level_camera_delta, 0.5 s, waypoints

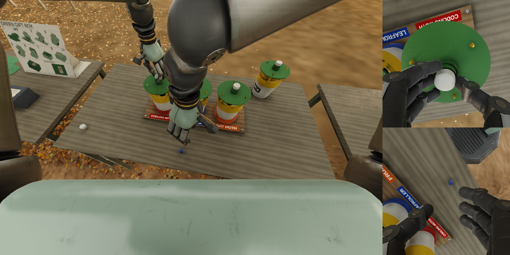R -11 374 202, 0 100 0, -64 0 -76, 36, tips 0 -27 145, 23 26 147, 0 26 146, -23 26 147. L -155 391 503, 0 100 0, -87 0 50, 25, tips 0 20 144, 23 -14 145, 0 -22 147, -23 -15 145. Base. Head 0 60. Camera 626, 0 87 50, 100 0 0

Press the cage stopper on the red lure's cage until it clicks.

R490540500498500501499t500500500i500501500m500500500r500500499 L500498500499500499507t500504500i500495500m500495500r500495500 B500500500 E497499
